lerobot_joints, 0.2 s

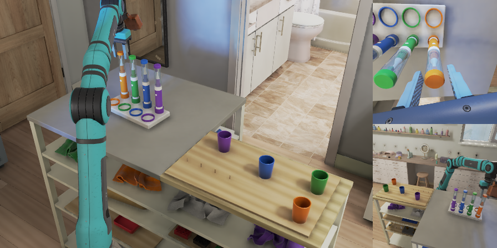R joints -30 20 58 -3 96 23, 760 389 1117, 12 1 -99, -11 99 0, 43. Base. Camera -548 -732 1856, 72 43 -55, 51 -86 -1
{"j1.pos": -30.0, "j2.pos": 19.8, "j3.pos": 58.0, "j4.pos": -2.9, "j5.pos": 95.5, "j6.pos": 23.5, "grip.pos": 39, "forward.pos": 0.0, "left.pos": 0.0, "turn_left.pos": 0.0}

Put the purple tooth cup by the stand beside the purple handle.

{"j1.pos": -29.3, "j2.pos": 19.2, "j3.pos": 54.3, "j4.pos": -3.0, "j5.pos": 99.3, "j6.pos": 23.6, "grip.pos": 39, "forward.pos": -0.2, "left.pos": -0.2, "turn_left.pos": 0.0}
